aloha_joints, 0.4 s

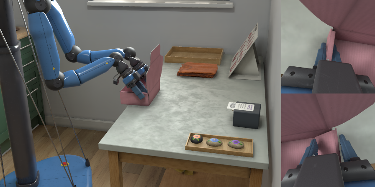R joints -18 0 107 -25 -78 42, 539 -161 820, 56 -25 -79, -41 -91 -1, 57. L joints -16 14 83 7 -61 -11, 626 32 788, 54 -26 -80, -44 -90 0, 13. Torso joints 641. Base. Camera 269 -1942 1530, 13 92 -37, 99 -15 -3
[-0.286, 0.244, 1.457, 0.115, -1.063, -0.191, 0.14, -0.320, -0.003, 1.860, -0.439, -1.354, 0.733, 0.61, 0.641, 0.000, 0.000, 0.000]

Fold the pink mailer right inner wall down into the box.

[-0.286, 0.241, 1.454, 0.114, -1.050, -0.190, 0.28, -0.302, -0.026, 1.809, -0.444, -1.291, 0.755, 0.21, 0.641, 0.000, 0.000, 0.000]
